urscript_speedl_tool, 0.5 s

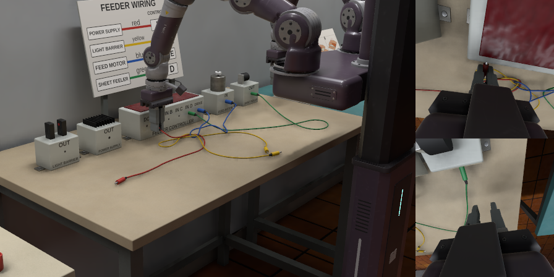R 274 510 2132, -1 100 0, 63 1 78, 28. L -145 561 1700, 0 100 0, 64 0 77, 10. Base. Camera 613, 1 33 94, 100 -2 0

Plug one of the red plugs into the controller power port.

speedl(in_tool([0.000, 0.000, 0.000, 0.00, 0.00, 0.00]), a=5) # right
rq_move(180) # right
speedl(in_tool([0.022, -0.005, 0.001, 0.00, 0.00, 0.02]), a=5) # left
rq_move(255) # left
set_base([0.000, 0.000, 0.000])
